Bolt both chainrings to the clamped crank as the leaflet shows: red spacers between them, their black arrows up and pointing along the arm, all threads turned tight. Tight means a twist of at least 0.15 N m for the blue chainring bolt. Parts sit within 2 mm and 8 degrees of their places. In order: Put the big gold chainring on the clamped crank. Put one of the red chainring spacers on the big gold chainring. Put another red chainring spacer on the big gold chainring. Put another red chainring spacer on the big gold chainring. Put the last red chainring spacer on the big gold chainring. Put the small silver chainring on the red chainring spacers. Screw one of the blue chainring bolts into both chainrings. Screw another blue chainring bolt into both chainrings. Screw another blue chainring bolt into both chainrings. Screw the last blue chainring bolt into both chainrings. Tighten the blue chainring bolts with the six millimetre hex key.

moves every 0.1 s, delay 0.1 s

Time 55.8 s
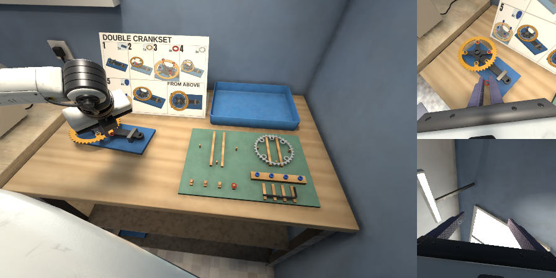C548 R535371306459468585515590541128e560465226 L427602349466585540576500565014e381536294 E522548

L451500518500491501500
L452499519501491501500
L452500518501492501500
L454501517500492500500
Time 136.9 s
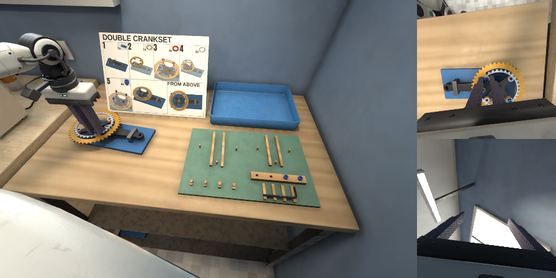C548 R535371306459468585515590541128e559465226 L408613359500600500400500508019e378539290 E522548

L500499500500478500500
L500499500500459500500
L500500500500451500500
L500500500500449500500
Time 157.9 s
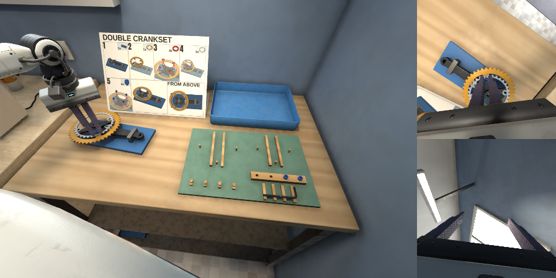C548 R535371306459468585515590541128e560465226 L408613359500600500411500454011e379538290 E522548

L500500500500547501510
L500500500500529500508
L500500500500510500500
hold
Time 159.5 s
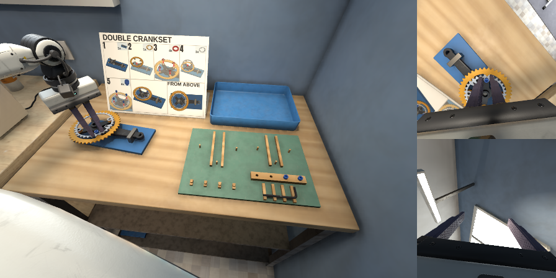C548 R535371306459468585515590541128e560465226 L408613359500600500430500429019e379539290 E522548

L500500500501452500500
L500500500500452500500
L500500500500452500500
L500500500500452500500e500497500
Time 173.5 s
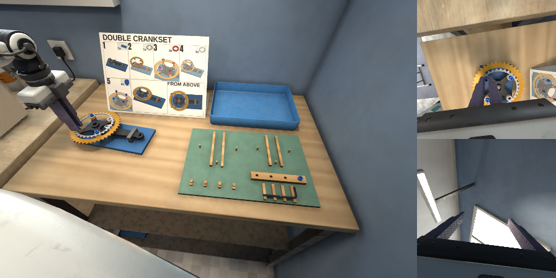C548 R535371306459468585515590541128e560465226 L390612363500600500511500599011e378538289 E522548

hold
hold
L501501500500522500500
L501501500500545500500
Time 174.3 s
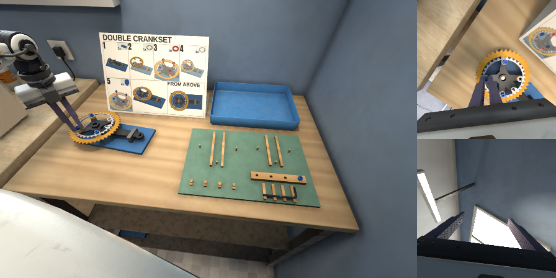C548 R535371306459468585515590541128e560465226 L390612363500600500581500558011e378539289 E522548

L501501500500552500500
L501501500500553500500
L501501500500553500500
L501501500500552500500
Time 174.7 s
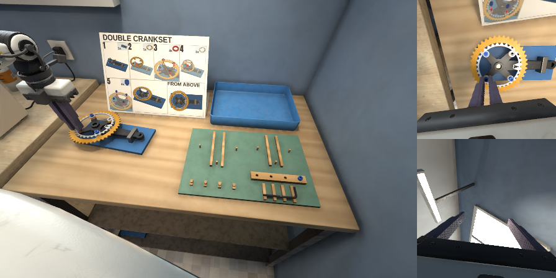C548 R535371306459468585515590541128e560465226 L390612363500600500598500481011e378539289 E522548

L501501500500552500500
L502501500499553500500
L502501500499553500500
L502501500500552500500
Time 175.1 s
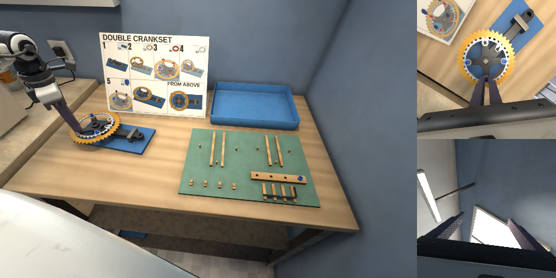C548 R535371306459468585515590541128e560465226 L390612363499600500554500416011e378539289 E522548

L502501500500552499500
L502501500499553500500
L502501500499553500500
L502501499499552500500e501496501
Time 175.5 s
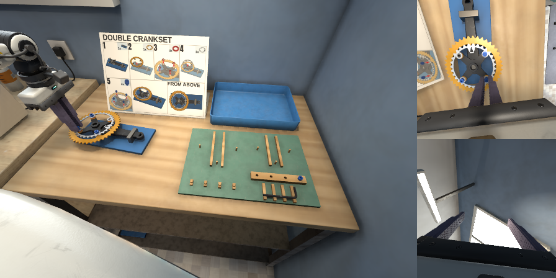C548 R535371306459468585515590541128e560465226 L389613363499600501487501401011e378539289 E522548

Re501500500 L502501499499552500500
L502501499499555499500
L502501499499553500500
L502501499499548500510
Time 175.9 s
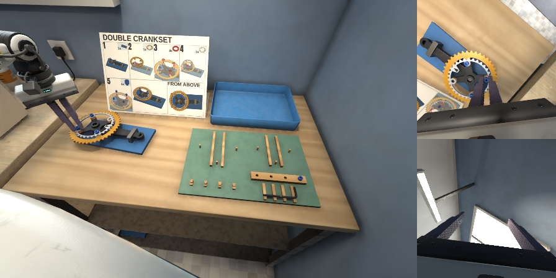C548 R535371306459468585515590541128e560465226 L390613363500600501414500449011e378538289 E522548

L502501499499530500508
L501501499499511500500
hold
L500500500500496500500
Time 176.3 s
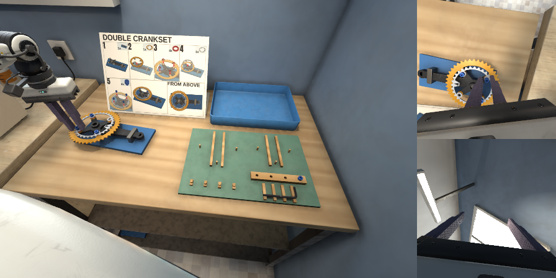C548 R535371306459468585515590541128e560465226 L390613363500600500401500485021e378539289 E522548

L500500500500477500500
L500500500500458500500
L500499500500450500500
L500499500500449500500
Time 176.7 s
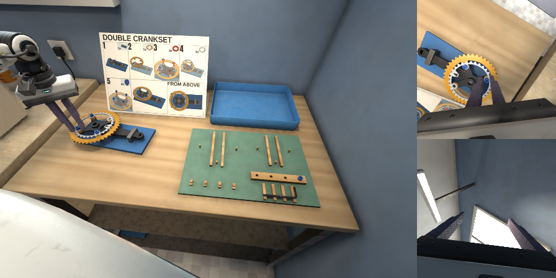C548 R535371306459468585515590541128e560465226 L390613363500600500417500444020e378539289 E522548

L500500500500449500500
L500500500501449500500
L500500500501449500500
L500499500500449499500
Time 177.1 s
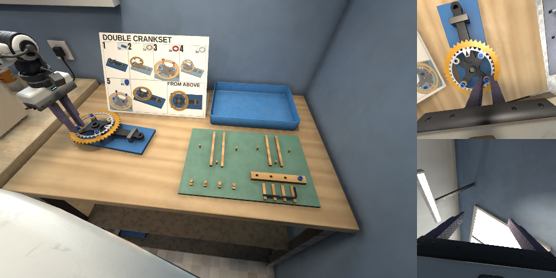C548 R535371306459468585515590541128e560465226 L390613363499600500481500402020e378539289 E522548

L500499500500449499500
L500500500500449500500
L500500500500449500500
L500500500500449500500
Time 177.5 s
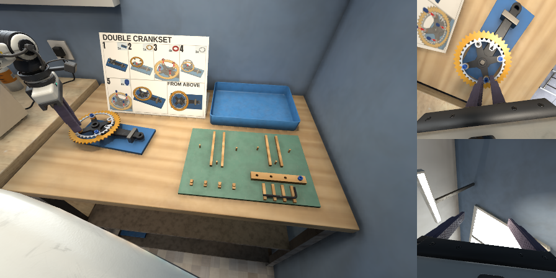C548 R535371306459468585515590541128e560465226 L390612363500600500556500417020e378539289 E522548

L500500500500449500500
L500500500500449500500
L500500500500449500500
L500500500500450500500
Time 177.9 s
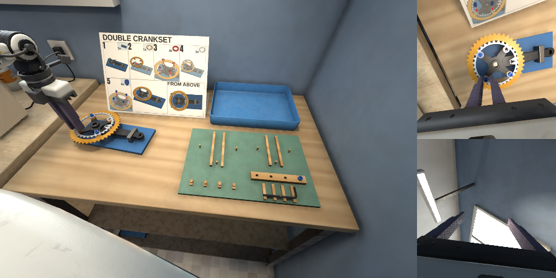C548 R535371306459468585515590541128e560465226 L390612363500600500596500472020e378539289 E522548

L500500500500450501500e500496500
Re500500500 L500500500500449501500
L501499501501447500500
L500501499500448500500
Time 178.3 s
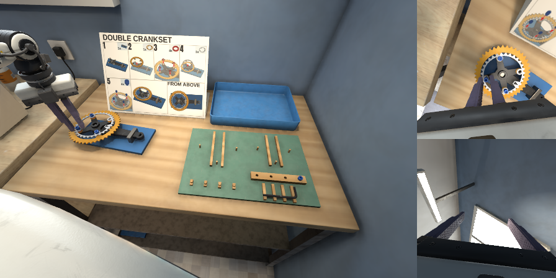C548 R535371306459468585516590541128e559465226 L390612363500600500583500556020e378538289 E522548

L500500500500449500500
L500500500500449500500
L500500500500449500500
L500500500500449500500
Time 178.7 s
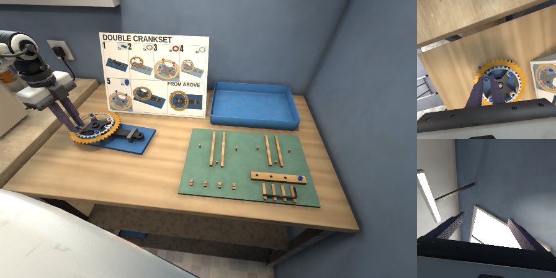C548 R535371306459468585515590541128e560465226 L390612363500600500518500598020e378539289 E522548

L499501500500449500500
L500500500500449500500
L500500500500449500500
L500500500500453500500
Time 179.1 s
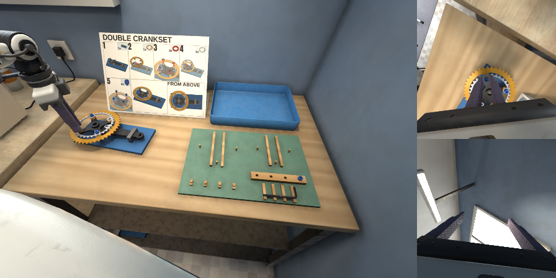C548 R535371306459468585515590541128e560465226 L390612363500600500443500582020e378539289 E522548

L500500500500471500500
L500500500
L500500500500499500500
L500500500500500500487
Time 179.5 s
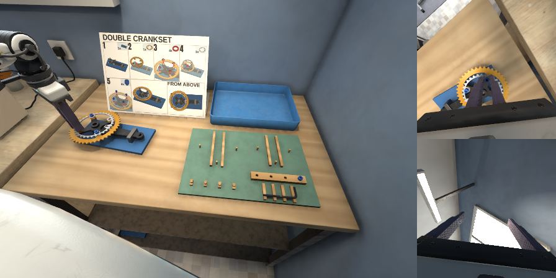C548 R535371306459468585515590541128e560465226 L390612363500600500418500557020e378539289 E522548

hold
hold
hold
hold
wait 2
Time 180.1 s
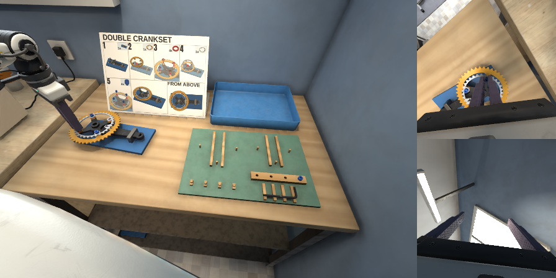C548 R535371306459468585515590541128e560465226 L390612363500600500418500557010e378539289 E522548

hold
L501500499500522500500
L501500499500544500500
L501501499500551500500
L501501499499552500500
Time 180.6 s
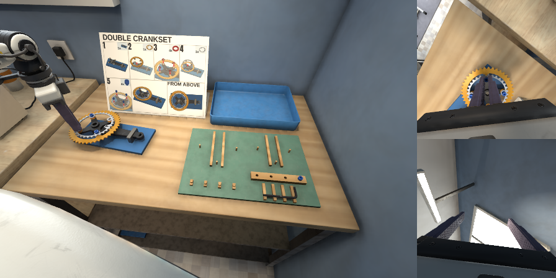C548 R535371306459468585515590541128e560465226 L390612363500600500448499586010e378539289 E522548

L501501499499552500500
L501500500499552500500
L501501500500552500500
L501501500500552499500
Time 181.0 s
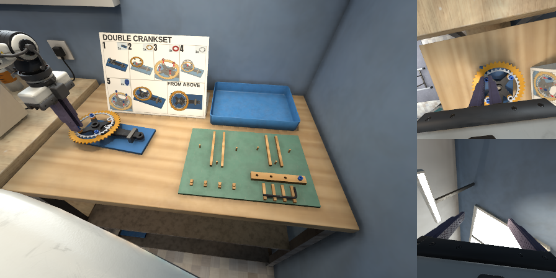C548 R535371306459468585515590541128e560465226 L390612363499600500525500597010e378539289 E522548

L501501500500551500500
L501501500500551500500
L501501500500551500500
L501501500499551500500
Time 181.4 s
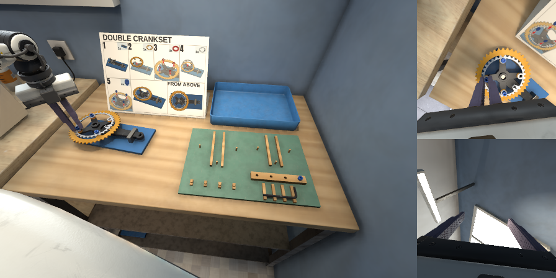C548 R535371306459468585515590541128e560465226 L390612363500600500586500551010e378539289 E522548

L501501500499551500500
L501501500500551499500
L501501500500552499500
L501501500500552500500
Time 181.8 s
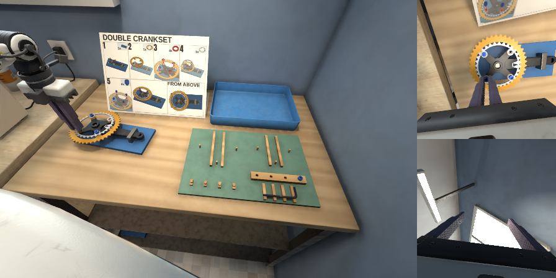C548 R535371306459468585515590541128e560465226 L390612363500600500597500475010e378540289 E522548

L501501500500551500500
L501501500499551500500
L501501500499551500500
L502501500500551500500
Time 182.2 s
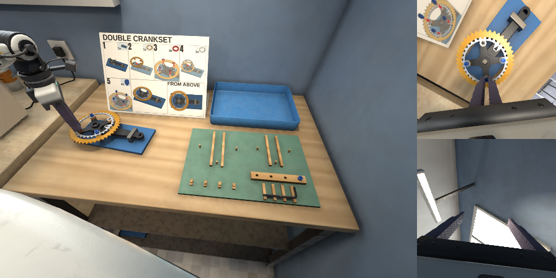C548 R535371306459468585515590541128e560465226 L390612363500600500558500419010e378540289 E522548

L502501500500551500500
L502501500499551500500e500496501
Re500500500 L502501500499551500500
L501501500499553499500
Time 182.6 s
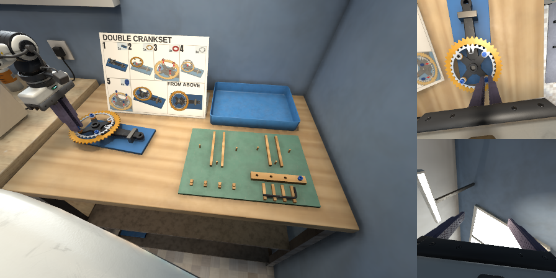C548 R535371306459468585515590541128e559464226 L390613363499600500475500403010e378539289 E522548

L502501499499552499500
L501501499500551500500
L501501499500551500500
L501501499499548500510
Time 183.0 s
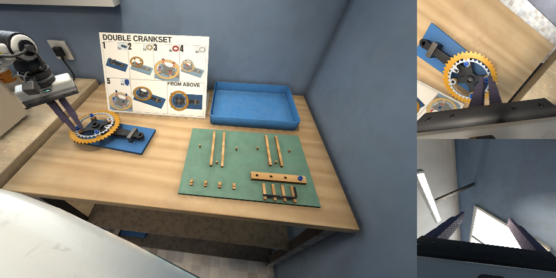C548 R535371306459468585515590541128e560465226 L390613363500600501413500450010e378539289 E522548

L501501499499530500509
hold
hold
hold
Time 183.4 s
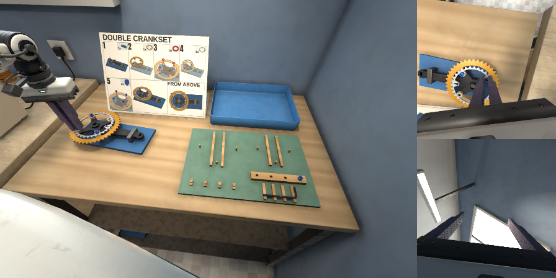C548 R535371306459468585515590541128e560465226 L390613363500600500401500485018e378539289 E522548

L500500500
L500500500500496500500
L500500501500478500500
L500500501500459500500
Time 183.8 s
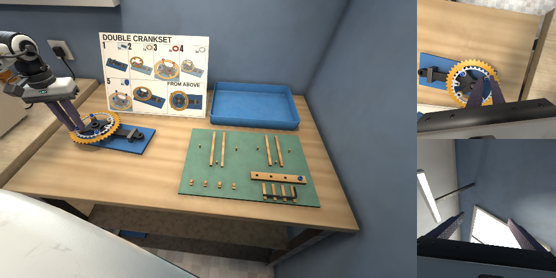C548 R535371306459468585515590541128e560465226 L390613363500600500403500478019e378539289 E522548

L500500500500451500500
L500499500501449500500
L500500500501449500500
L500500500500449500500
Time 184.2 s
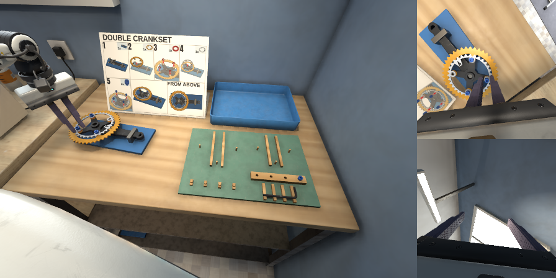C548 R535371306459468585515590541128e560465226 L390613363500600500444500417019e378539289 E522548

L500500500500449500500
L500500500500449500500
L500500500500449499500
L500500500500449499500
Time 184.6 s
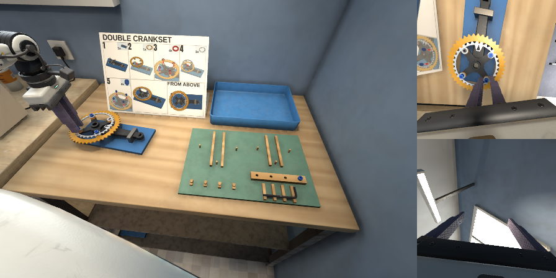C548 R535371306459468585515590541128e560465226 L390613363500600500519500402019e378540289 E522548

L500500500500449500500
L500500500500449501500
L500500500500449500500
L500500500501449500500
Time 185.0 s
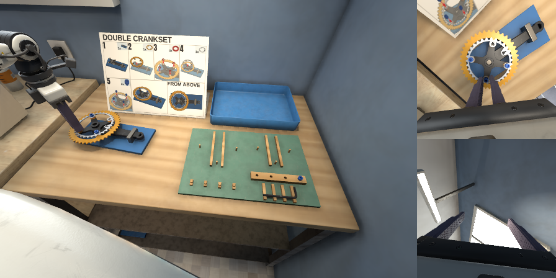C548 R535371306459468585515590541128e560465226 L390613363500600500583500444019e378540289 E522548

L500500500500449500500
L500500500500449500500
L500500500500449500500e500496500
Re501500500 L500500500500449500500
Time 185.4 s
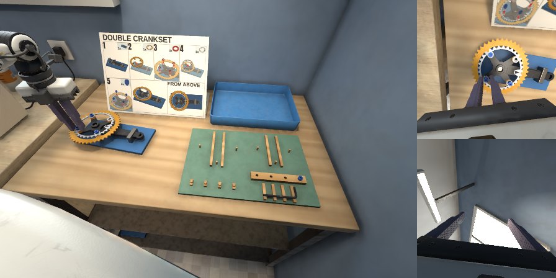C548 R535371306459468585515590541128e560465226 L390613363500600500598500519019e378540289 E522548

L500499501501448500500
L500501499500449500500
L500500499500449500500
L500500500500449500500
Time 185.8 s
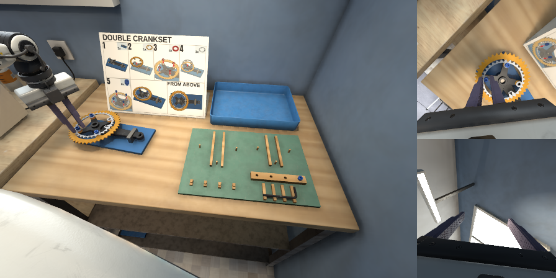C548 R535371306459468585515590541128e560465226 L390613363500600500555500583019e378539289 E522548

L500500500500449500500
L500500501500449500500
L500500500500449500500
L500500500500449500500
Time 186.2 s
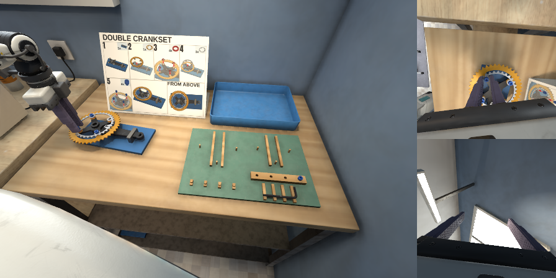C548 R535371306459468585515590541128e560465226 L390613363500600500480500598019e378539289 E522548

L500500500500449500500
L500500500500453500500
L500500500500471500500
L500500500500490500500
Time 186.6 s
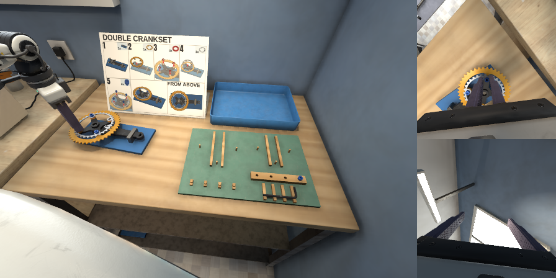C548 R535371306459468585515590541128e560465226 L390613363500600500420499561019e378539289 E522548

hold
L500500500500500499487
hold
hold
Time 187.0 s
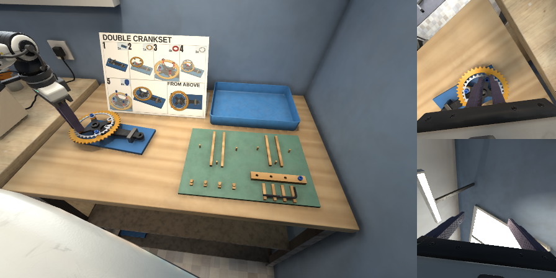C548 R535371306459468585515590541128e560465226 L390613363500600500418500557019e378539289 E522548

hold
hold
hold
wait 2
L501500499500522501500
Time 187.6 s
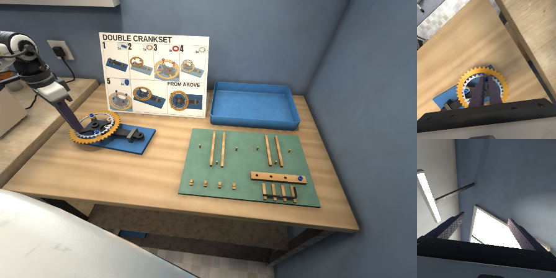C548 R535371306459468585515590541128e560465226 L390613363500600500418500557012e378539289 E522548

L501500499500544501500
L501500499499551500500
L501500499499552500500
L501500499500552500500
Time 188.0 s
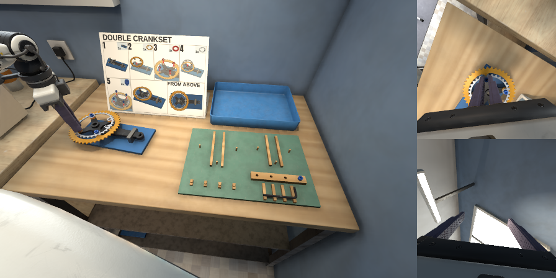C548 R535371306459468585515590541128e560465226 L390613363500600500458500591012e378540289 E522548

L501500499500551500500
L501500500500551500500
L501500500499552500500
L501500500499551500500
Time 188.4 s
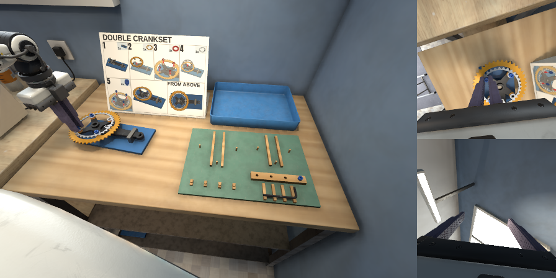C548 R535371306459468585515590541128e560465226 L390613363500600500534500594012e378540289 E522548

L501500500500551500500
L501500500500551499500
L501500500500551499500
L501500500500551500500
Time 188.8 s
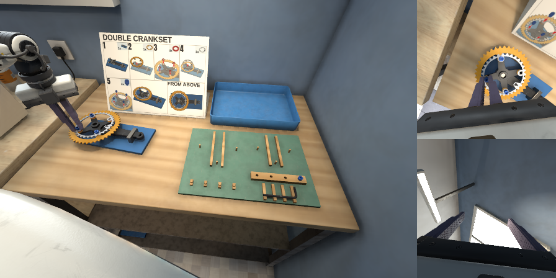C548 R535371306459468585515590541128e560465226 L390613363500600500591500542012e378540289 E522548

L501500500500551500500
L501500500500551500500
L501500500500551500500
L501500500500551500500
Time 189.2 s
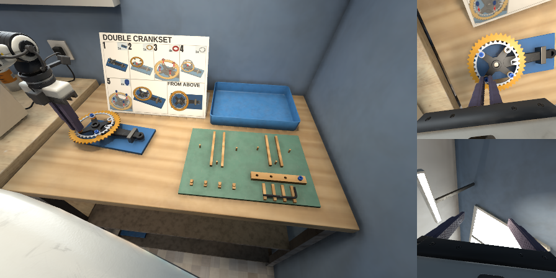C548 R535371306459468585515590541128e560465226 L390613363500600500594500465012e378540289 E522548

L502500500499551500500
L502500500499551500500
L502500500500551500500
L502500500500551499500
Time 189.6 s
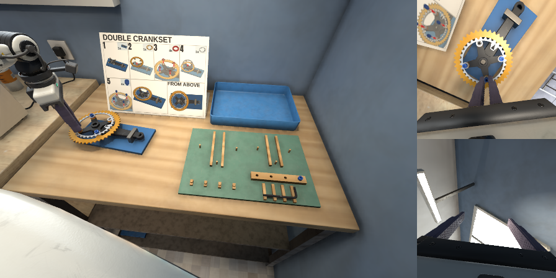C548 R535371306459468585515590541128e560465226 L390613363499600500541500409012e378540289 E522548

L502500500499551499500
L502500500499551500500
L502500499500551500500
L502500499500551499500e500496500
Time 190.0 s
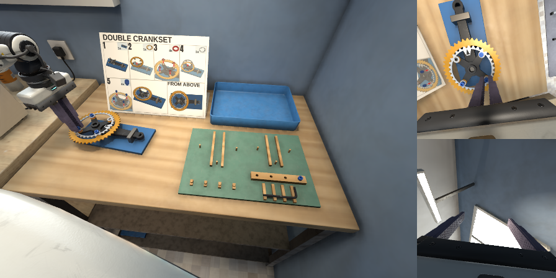C548 R535371306459468585515590541128e560465226 L390613363500600500474500403012e378540289 E522548

Re500500500 L502500499499551499500
L502500499499554500500
L502500499499549500510
L501500499499529500508
